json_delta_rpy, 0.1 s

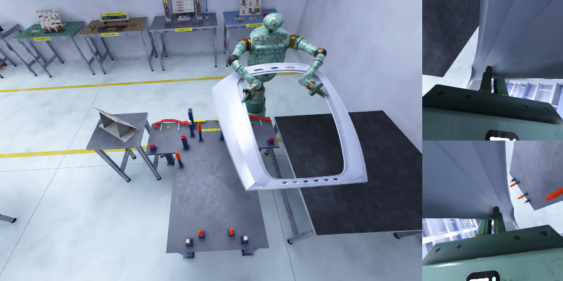R 685 -338 520, 77 -61 -20, -1 29 -96, 7. L 687 323 522, 78 60 -19, 1 30 96, 7. Base. Camera 1772 -624 1481, -60 0 -80, 6 100 -4

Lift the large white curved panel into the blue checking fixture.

{"right": {"grip": 0.00}, "left": {"grip": 0.00}, "base": {"forward": 0.0, "left": -0.7, "turn_left": 0.0}}
